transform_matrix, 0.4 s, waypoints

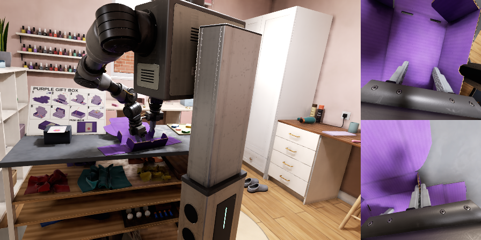R 549 -176 858, 17 -1 -99, -5 -100 1, 2. L 449 -42 817, -2 -31 -95, -100 6 0, 62. Base. Camera -510 582 1238, 71 -67 -23, -67 -74 9
right matrix: 0.985 -0.052 0.166 0.549 -0.051 -0.999 -0.014 -0.176 0.167 0.006 -0.986 0.858; gripper: 0.002
left matrix: -0.059 -0.998 -0.019 0.449 -0.947 0.063 -0.314 -0.042 0.315 0.000 -0.949 0.817; gripper: 0.062
base: 0.000 0.000 0.000

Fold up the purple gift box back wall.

right matrix: 0.910 -0.050 0.411 0.526 -0.043 -0.999 -0.025 -0.176 0.412 0.006 -0.911 0.856; gripper: 0.000
left matrix: -0.062 -0.998 -0.024 0.448 -0.949 0.066 -0.309 -0.042 0.310 0.004 -0.951 0.805
